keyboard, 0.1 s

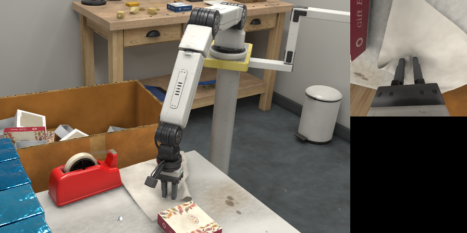R 19 732 999, 5 100 -2, -93 5 36, 18. Camera 1497, 2 44 90, 100 -5 0

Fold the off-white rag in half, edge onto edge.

> a1 x4
